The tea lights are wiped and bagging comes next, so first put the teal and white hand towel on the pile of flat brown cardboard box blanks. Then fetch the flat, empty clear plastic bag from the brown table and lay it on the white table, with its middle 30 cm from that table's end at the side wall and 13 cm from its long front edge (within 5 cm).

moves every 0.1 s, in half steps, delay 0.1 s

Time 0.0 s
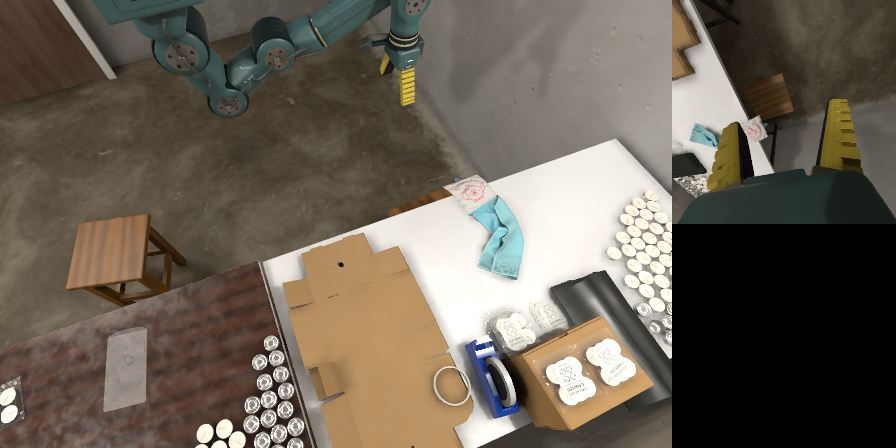C562 R535668433500600500465500593092e464633429

hold
B503500500
B512500500
B524500500
B535500500
B545500500
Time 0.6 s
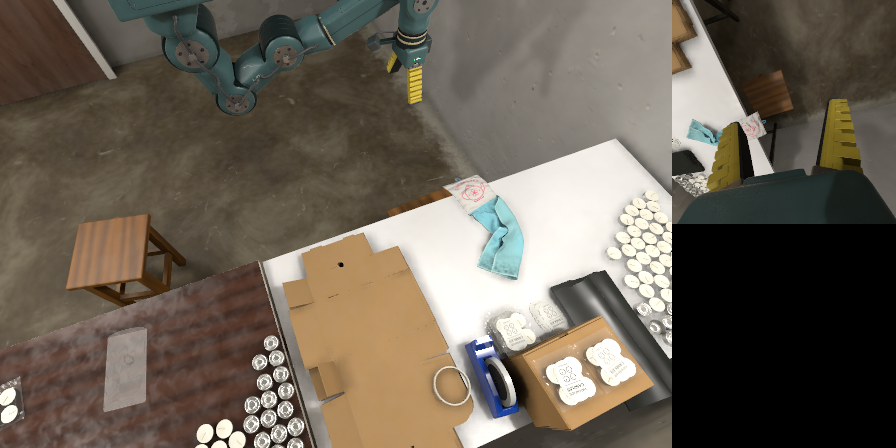C562 R541668436500600500464500593092e469633431

B553500500
B559500500
B563500500
B564500500
B562500500
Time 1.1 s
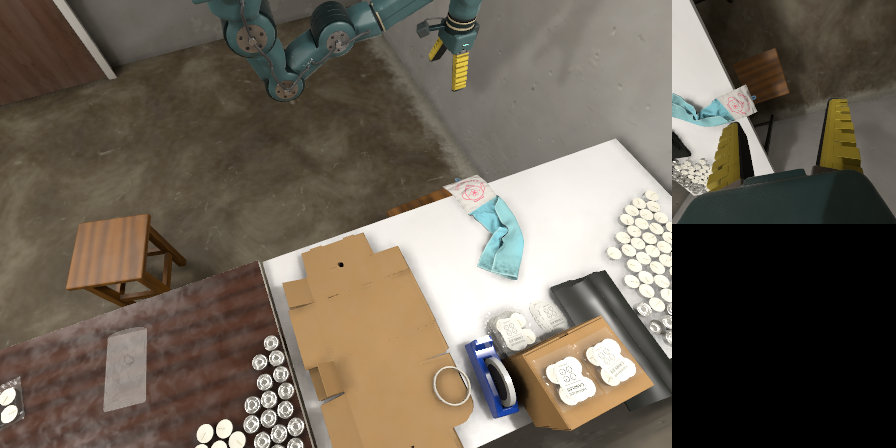C562 R571668447500600500464500593092e496633442

B559500500
B554500500
B546500500
B537500499
B526500499
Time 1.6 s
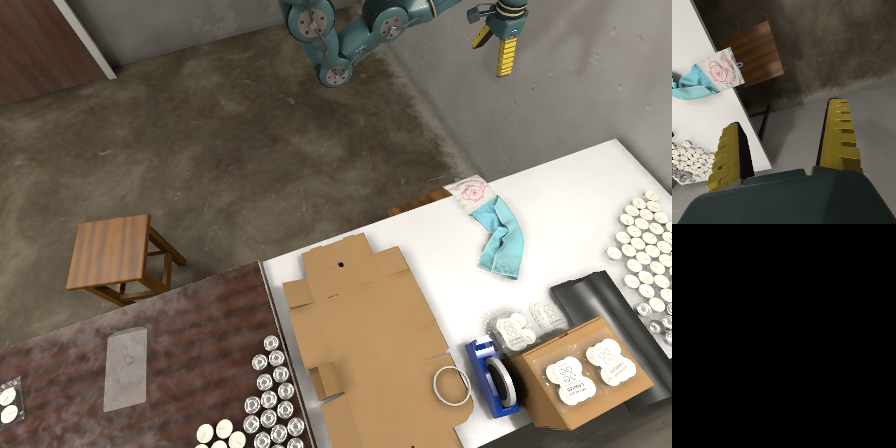C562 R599668458500600500465500593092e526633453

B515500500
hold
hold
hold
hold
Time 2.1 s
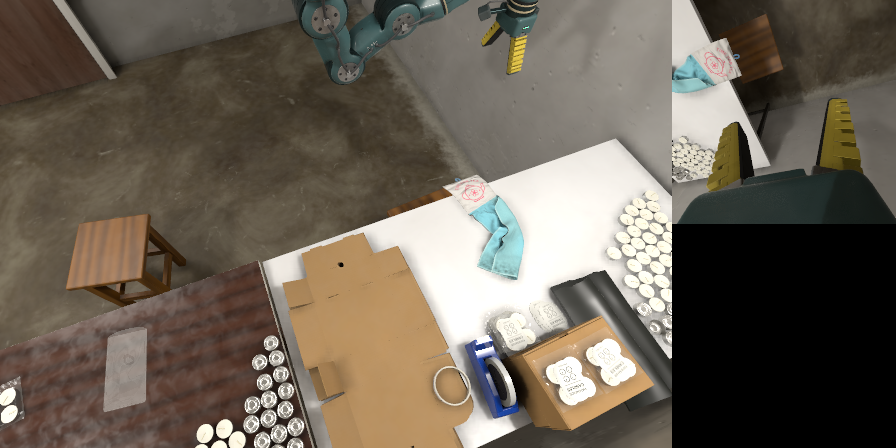C562 R604668459500600500465500594092e533633456

hold
hold
R501512475498512498500
R504528448495524497500
R504542424493534495500
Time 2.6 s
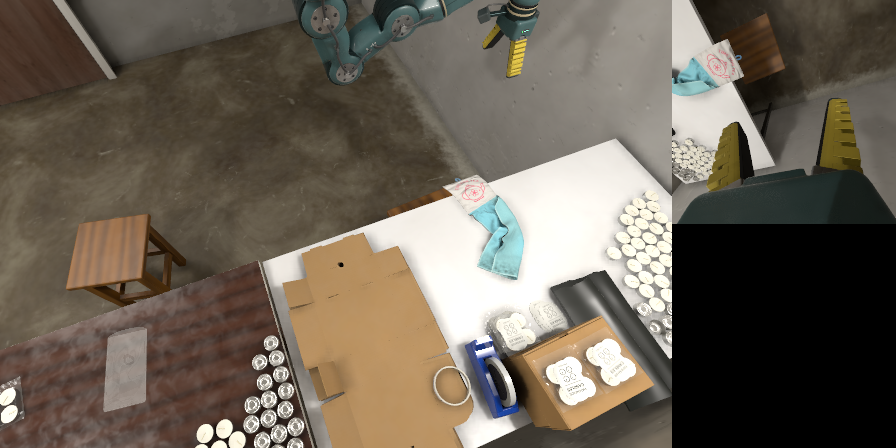C562 R604670456501600499470501596092e533634455

R506548413491542494500
R506550407490544492500
R506550405492544491500
R504550405492544489500
R506550405492544489500
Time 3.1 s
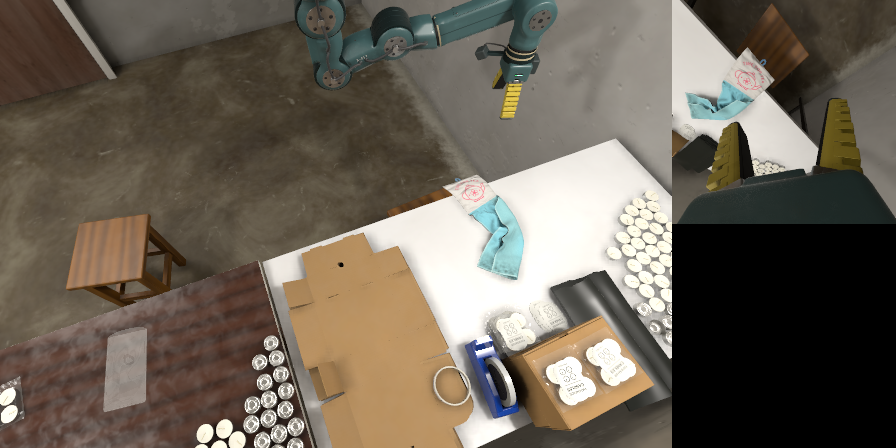C562 R606683431505599491510509599092e531641447

R506552405492544489500
R508550405491544487500
R506550407491542485500
R507552409493542485500
R507558411495544485500
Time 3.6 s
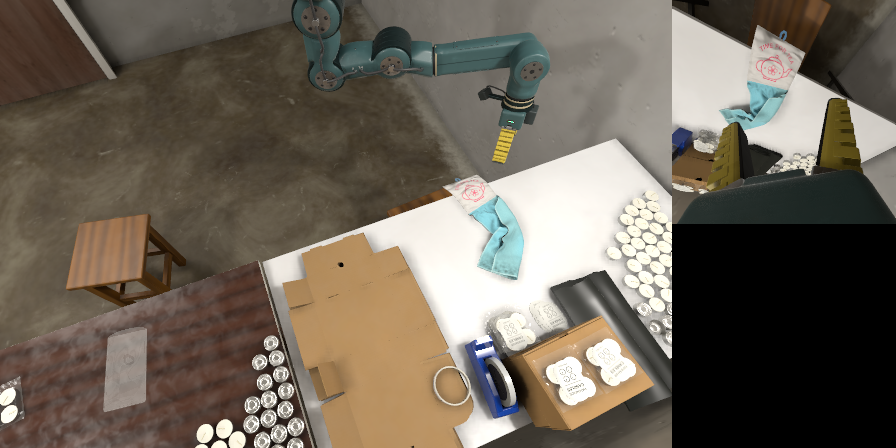C562 R607698405510598480551512585092e531648440

R510562415495544483500
R511568420495542483500
R514574426495540483500
R516582434495538483500
R515586442495532483500
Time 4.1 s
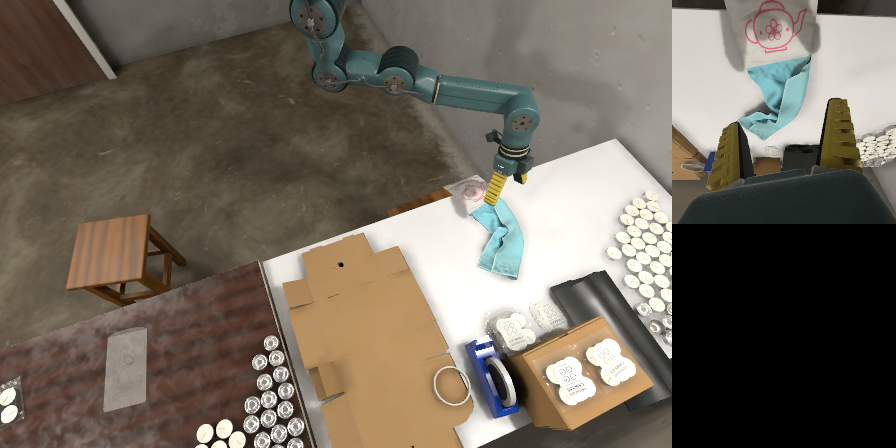C562 R610714384514595473580506560092e535655432

R514578457498518488500
R512564469499506496500
R513548481
R508534490
R504516497
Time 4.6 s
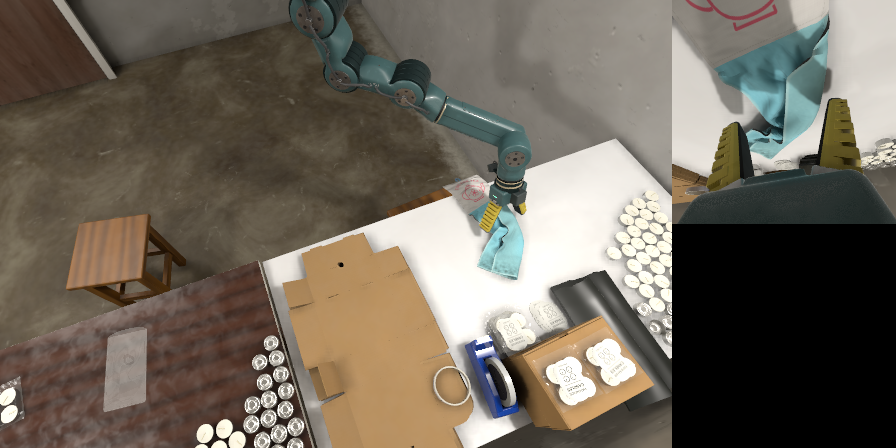C562 R613734373516594468588501547092e541659427

R502504500
hold
hold
R502500500
R502504498
R502508498
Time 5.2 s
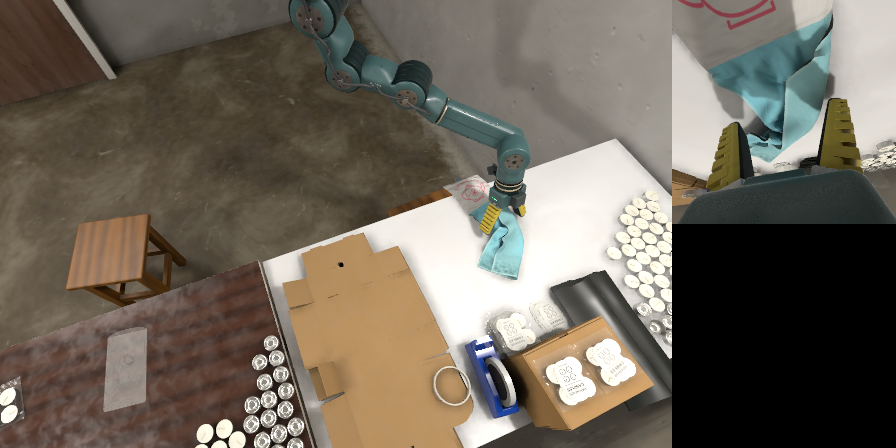C562 R614736372517593468588500547092e542660426

R502512498
R501512496
R501510496
R501508496
R502510498
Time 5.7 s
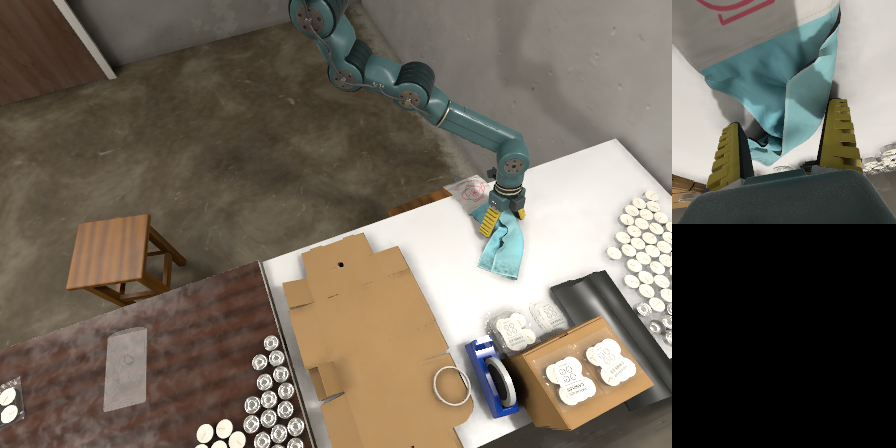C562 R614739371517593468588500547092e544660425

R502512498
R504510497
R501510496
R500500500
hold
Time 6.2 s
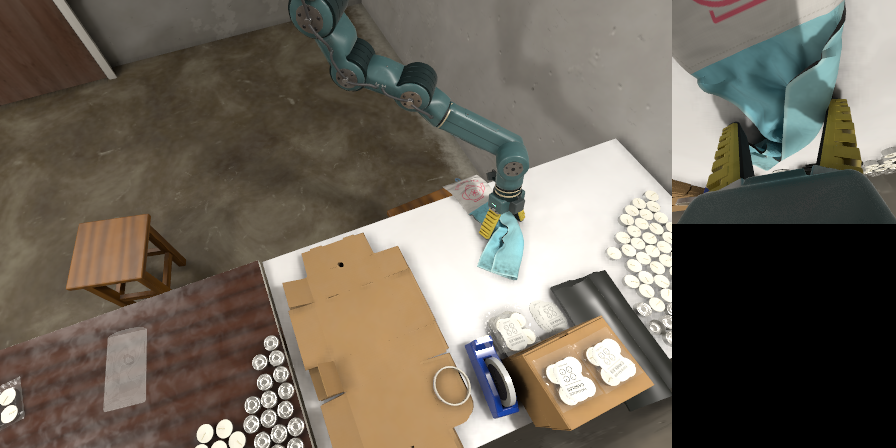C562 R614740371517593469588500547092e545660425

R500500500
hold
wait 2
R498494502500500500460
R496490503500500500460e489508504
R496492503500500500460e489512504
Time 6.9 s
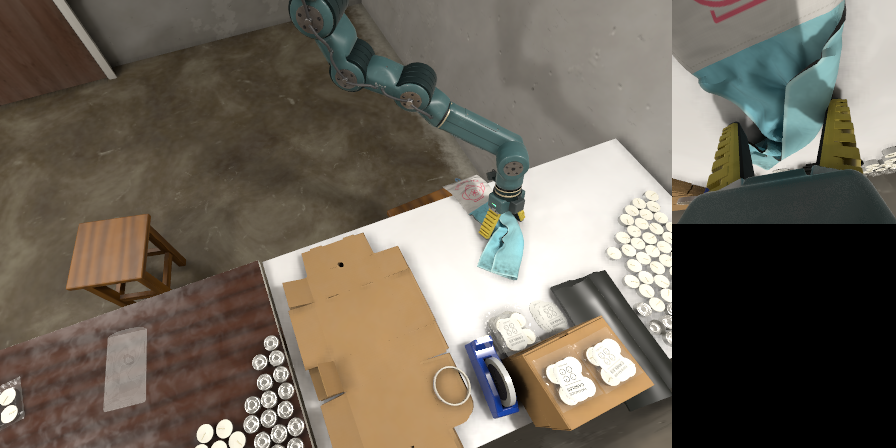C562 R614740371517593468588500547092e545660425

R500496502500500500460
R502498500500500500490
R502498500500500500490
R498500500500500500490
R498500500500500500490
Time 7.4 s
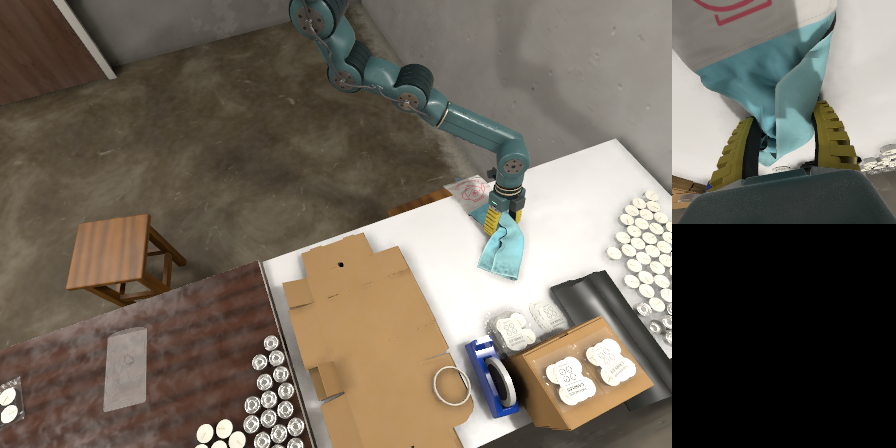C562 R614739371517593468588500547064e543662426

R500500500500500500490
R502500498500500500490
R500500500500500500490
R500496500500500500490
R500474500500502500490
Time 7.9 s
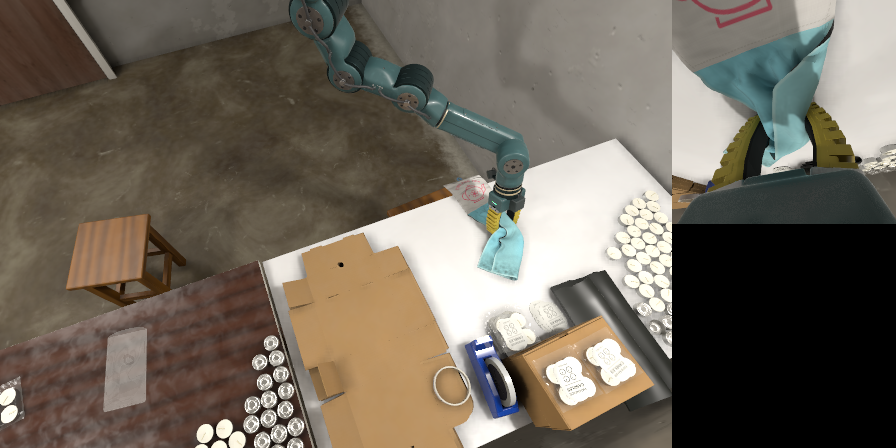C562 R614739371517593468588500547045e543662426

R502448500500504500490
R500424498500506500490
R496408499500508500490
R491402496500510500490
R484404493500510502490
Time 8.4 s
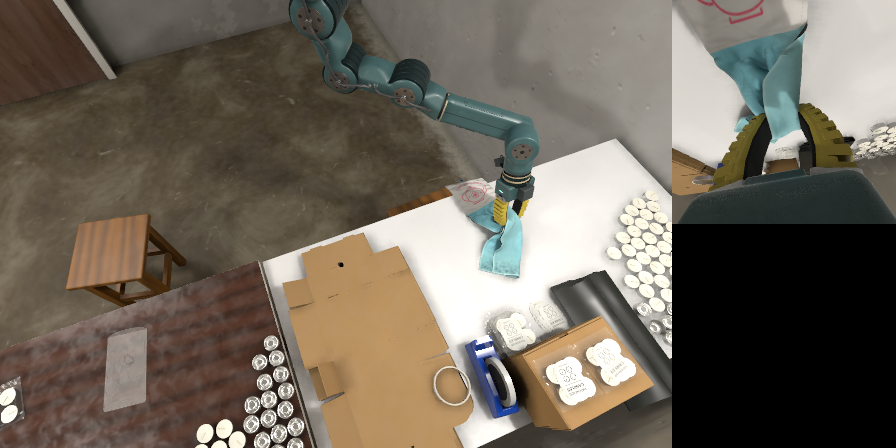C562 R614725371516593468590500544032e540658427

R473406487500508502474
R471430487500506502500
R482470493
hold
hold
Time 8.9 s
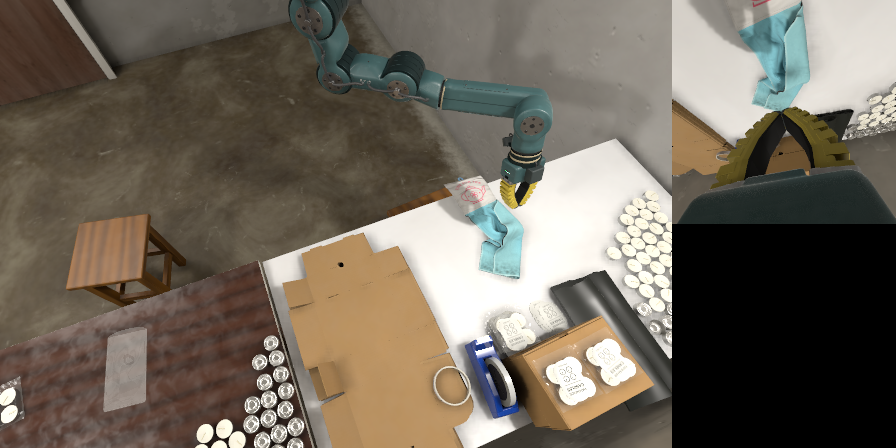C562 R608703369514593467593500538000e537654427

R500520512500498500540
R503544524500496500540
R505568527500494500540
R508582521500492500540
R510590510500492500540
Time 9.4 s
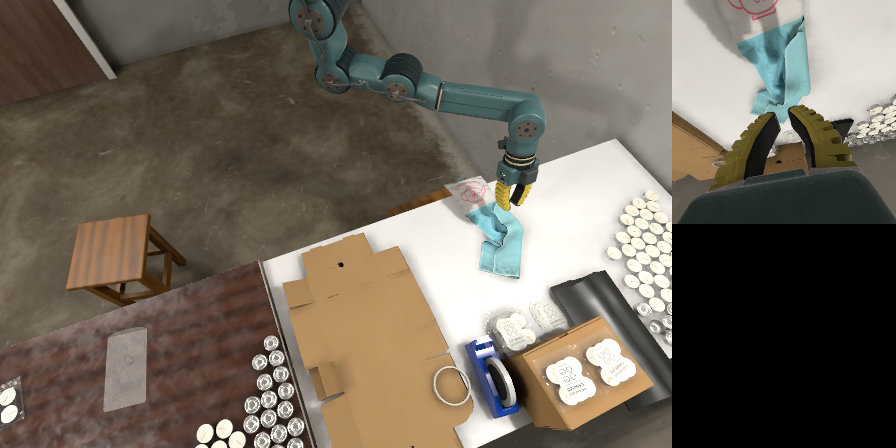C562 R609711373514593467592500540022e536657428

R512588500500492498540
R512574489500494498540
R510560486500496500529
R510542486
R506528491500498498500
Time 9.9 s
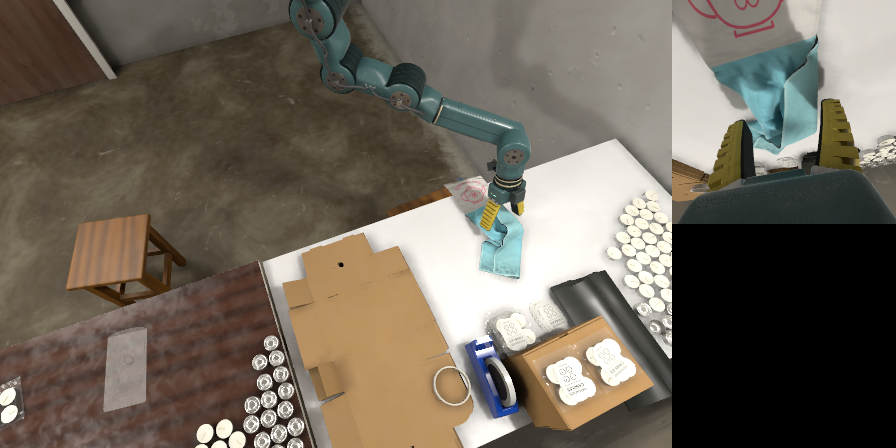C562 R612733373516593468589501545090e540663427

R501514496
hold
hold
hold
R502504498
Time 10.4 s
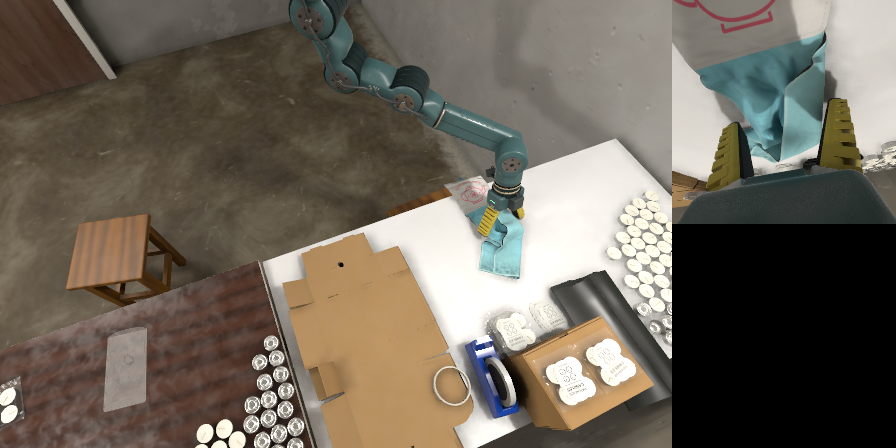C562 R613737371517593468589500546092e541663426

R502508498
R501510496
R502510498
R504510497
R504510497
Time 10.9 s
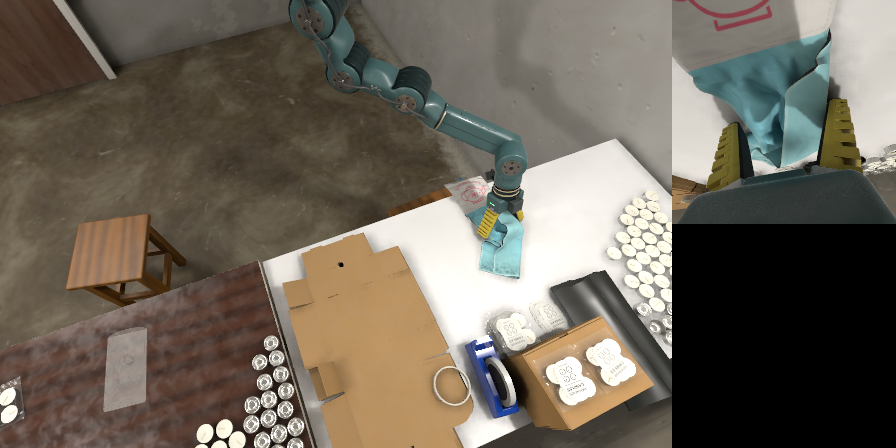C562 R613739370517593468589500546092e542663425

R501510496
R501510496
R500500500
hold
hold
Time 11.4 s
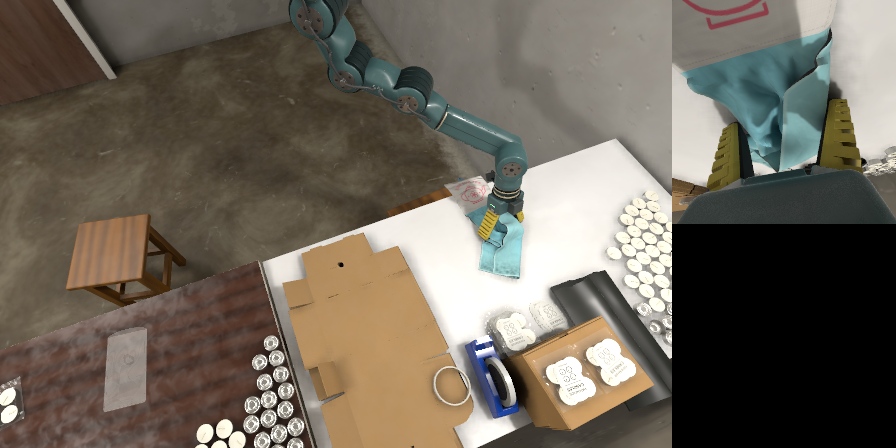C562 R613740370517593468589500546092e543663425

hold
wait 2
R498498500500500500460
R498496500500500500490e494506501
R498496500500500500490
R500500500500500500490
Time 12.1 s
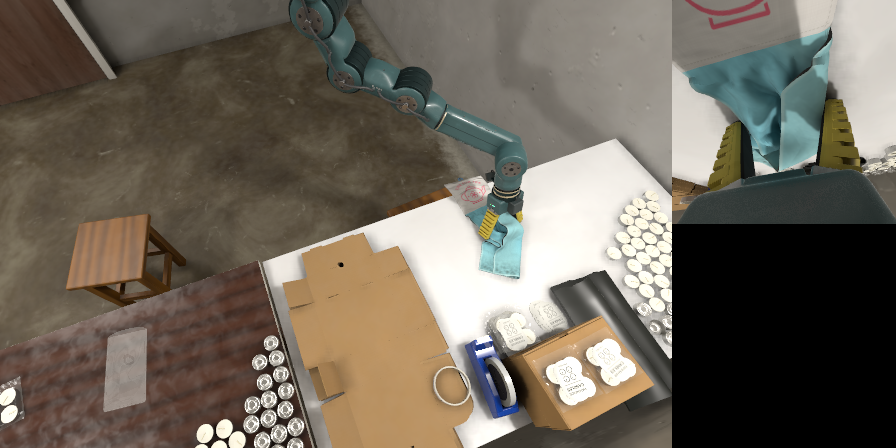C562 R613740370517593468589500546084e543664425

R500500502500500500490
R500502500500500500490
R498502500500500500490
R498502500500500500490
R500504502500500500490
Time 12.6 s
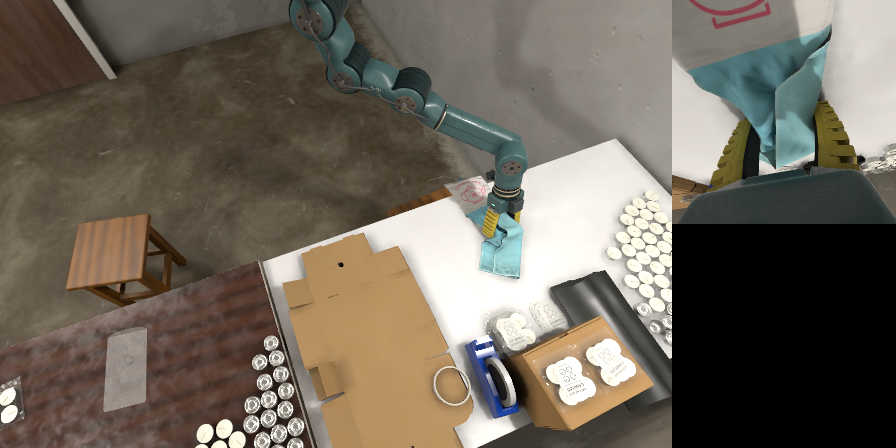C562 R613739370517593468589500546065e542664425

R500504500500500500490
R498504500500500500490
R500506500500500500490
R500506500502500500490
R500506500502500500490
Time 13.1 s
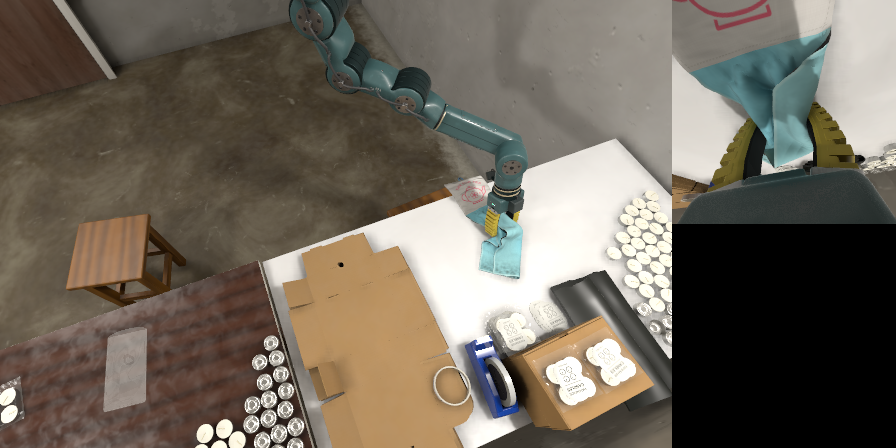C562 R613739370517593468589500546044e542664425

R500506502500500500490
R505506503500500498490
R502504502500500500490
R500504502502500500490
R500504502502500500490
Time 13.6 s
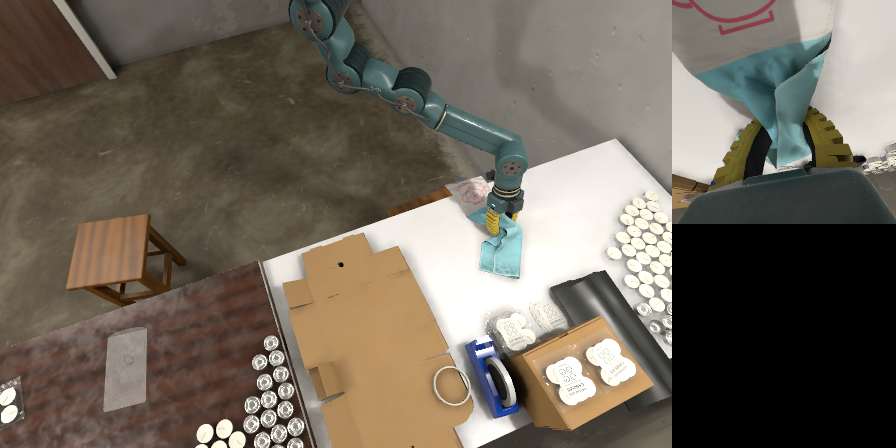C562 R613739370516593468589500546023e543664425

R498502500500500500491
R500502502500500498493
R500502502500500498494
R498502500500500500500
R500500500
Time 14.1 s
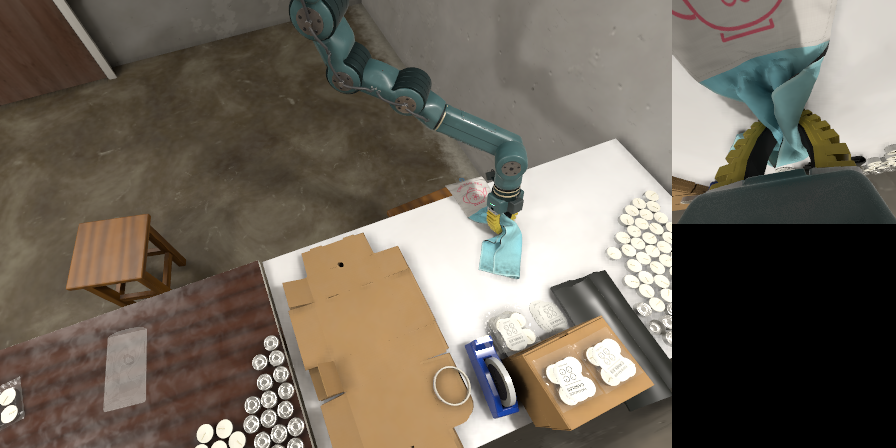C562 R613739370517593468589500546005e542664425

R500490500
R500476500500502500500
R500456500500504500490
R502438500500504500500
R500422498500504500500
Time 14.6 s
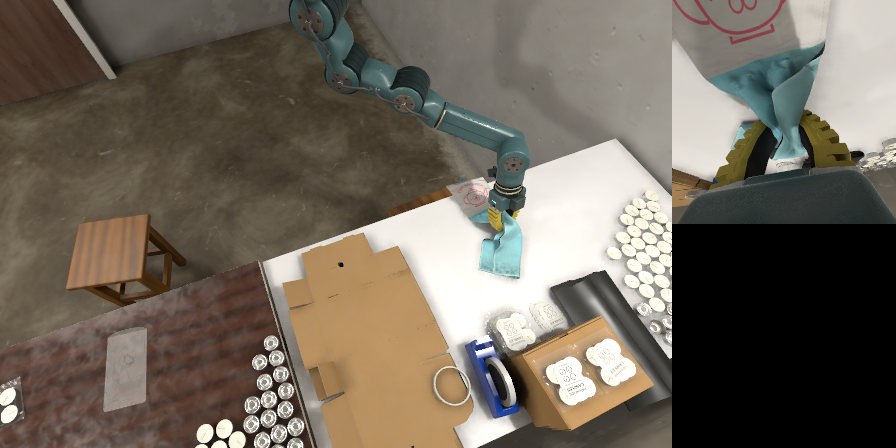C562 R613734370516593468589500545004e541663426

R498412498500506500500
R489408496500506502500
R482408493500506502500
R471410487500506502500
R460416483500508502500
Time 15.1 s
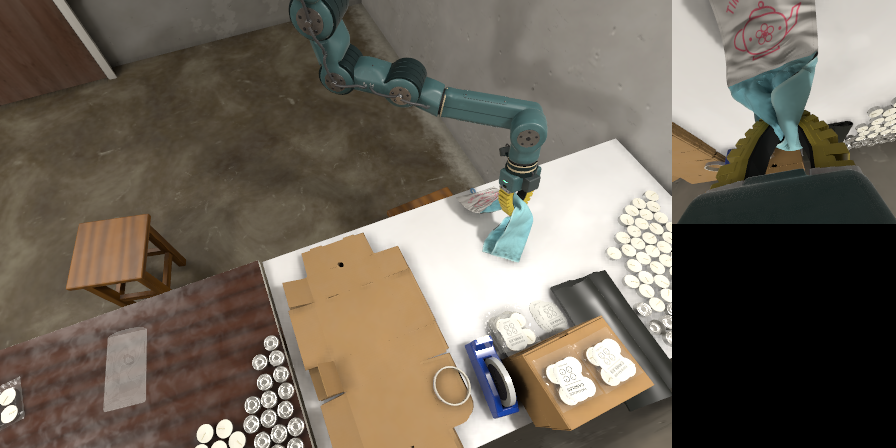C562 R611711370515593467591499541003e538658427

R447426478500508500500
R436436474500506500500
R425450470500506502500
R423460468500508502500
R432474474
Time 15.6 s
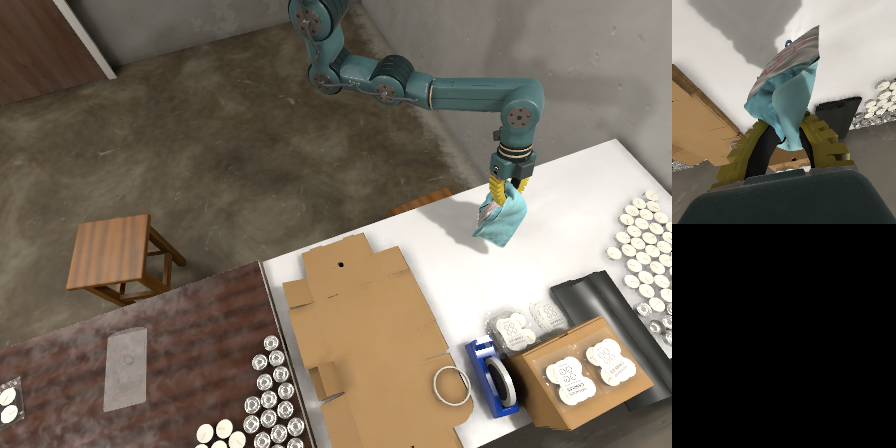C562 R596691364513593467593499536003e530656426

R449486479498504502500
R473494487
R491498496
hold
hold
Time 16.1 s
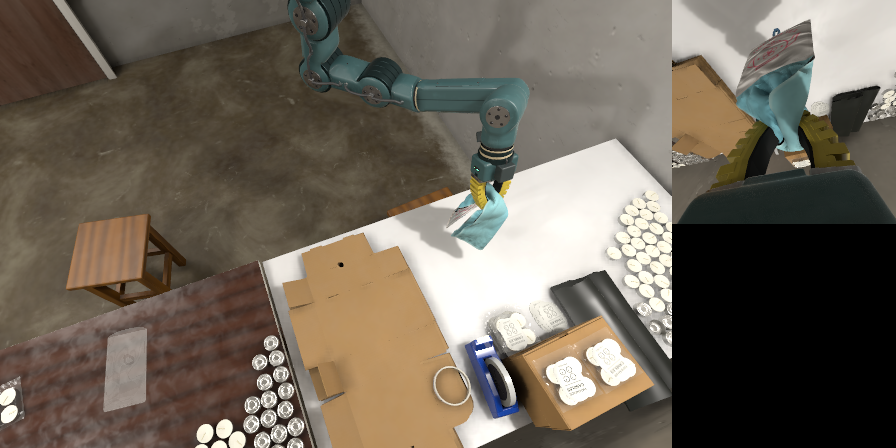C562 R584687359512593466594500533003e524656425

R474500491
R444500482
R416502476
R403502470
R396500469
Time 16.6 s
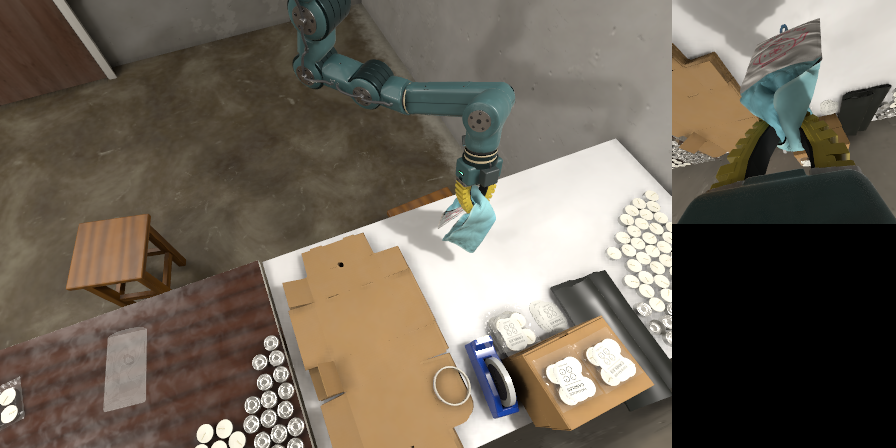C562 R573687356512593466594500533003e517659426

R396500469
R396502469
R396502467
R396502467
R398500469
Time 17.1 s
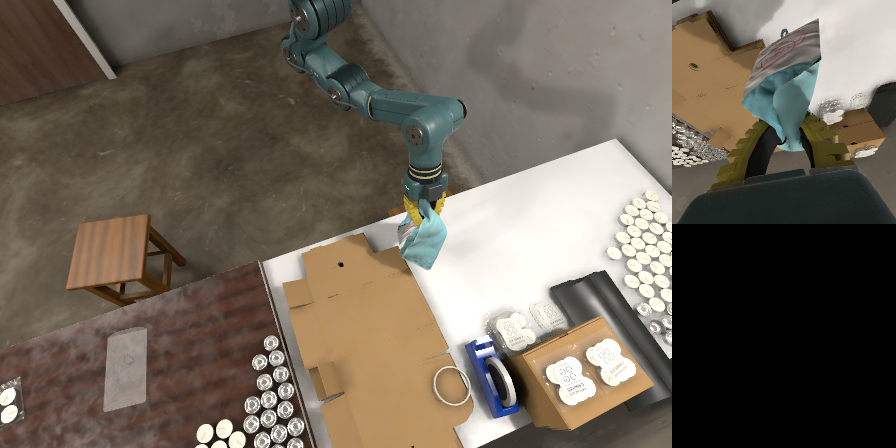C562 R544688348512593466594500533003e504662428

R398502469502500502500
R399506464
R406516455500500500500
R414530447
R433548438
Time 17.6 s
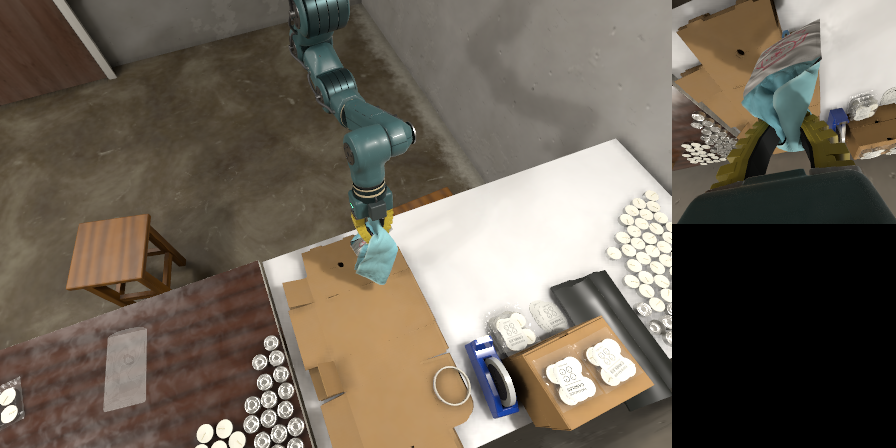C562 R516690338513594467594499534003e497663425

R458562429
R484572426
R504578428
R519582429
R526580432498500500500
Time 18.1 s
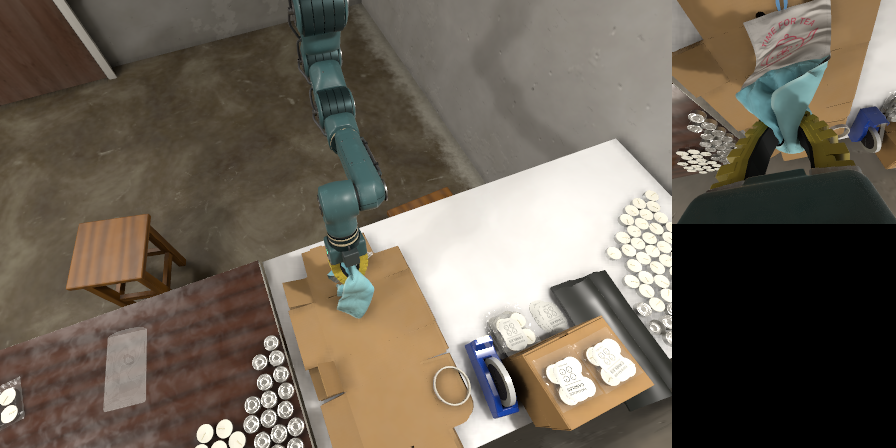C562 R506707319512594467594499534003e497665412

R525570442
R521556453
R516542466
R514528477
R508516490
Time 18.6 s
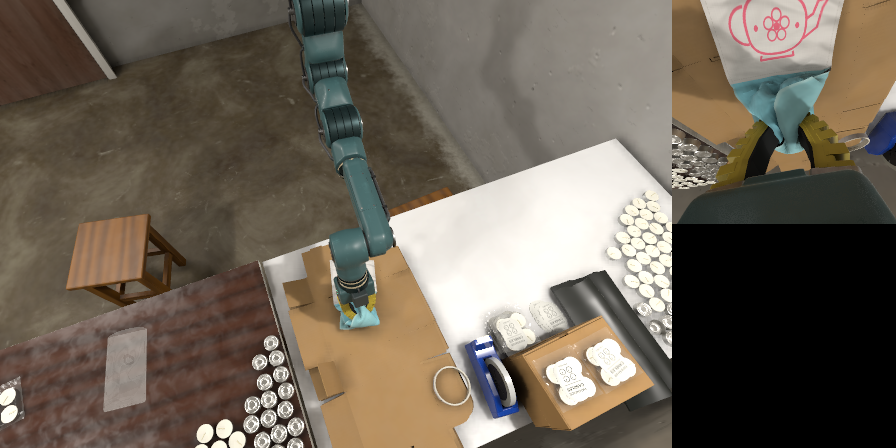C562 R510723305512594467594499534003e501665398

hold
hold
hold
hold
R502500500
R502498500500500500540
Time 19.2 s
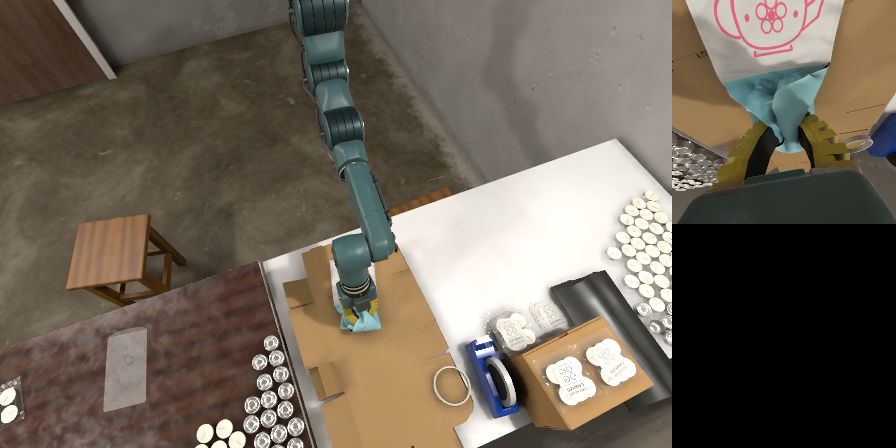C562 R512726303512593467594500534003e501665397

R500496502500500500540
R498494502500500500540
R498492502500500500540
R498490502500500500540
R499488504500500500540
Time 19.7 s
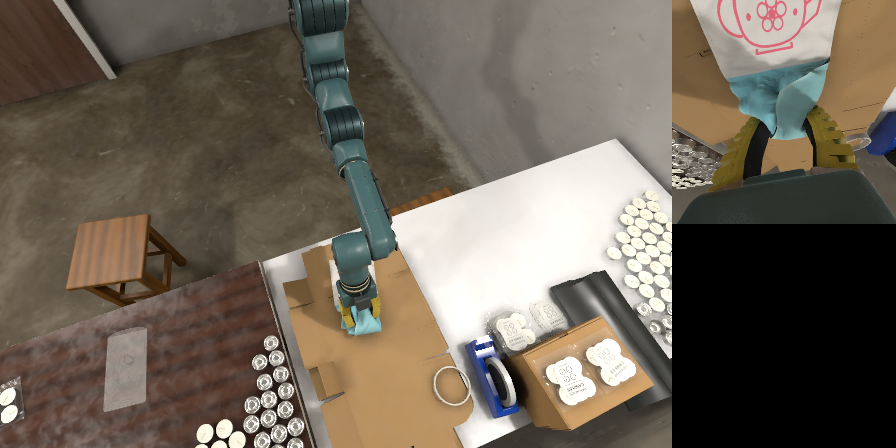C562 R512725303512593466594500534041e501665397

R496476509500502500537
R493458516500504500500
R483444528502506500500
R467430541502508500500
R451432552502508502500
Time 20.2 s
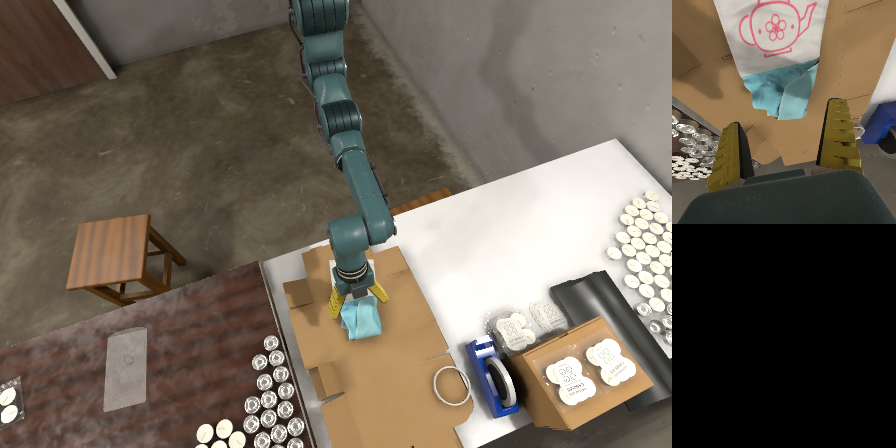C562 R509714308511593466595500530092e500664402

R440448558502508502500
R430464560502508500500
R420476562502508500500
R427486555502508502500
R445492543502506502500
